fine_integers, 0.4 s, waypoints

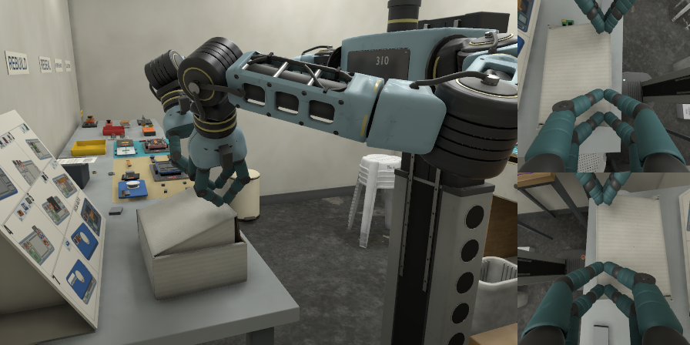R 489 -50 970, -15 48 -87, 98 -1 -18, 0, tips 19 -6 130, 19 7 131, -19 7 131, -19 -6 131. L 491 93 972, -16 -48 -87, -98 1 17, 0, tips 19 6 131, 19 -7 132, -19 -6 131, -19 7 131. Base. Camera 669 689 1166, -37 -89 -26, -92 38 0
48931,-4976,97016,-19280,-18208,-3110,0,1866,-628,13047,1857,655,13102,-1857,660,13082,-1857,-613,13100,49130,9268,97150,19060,-18436,3075,0,1859,633,13144,1857,-705,13174,-1857,-635,13127,-1857,741,13108,0,0,0

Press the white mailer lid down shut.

49190,-3512,94867,-19128,-18071,-3365,0,1866,-393,12920,1857,119,12880,-1857,129,12865,-1857,-79,12883,49350,7801,95066,18947,-18173,3089,0,1859,228,12929,1857,-73,12879,-1857,-38,12836,-1857,203,12920,22,-33,0
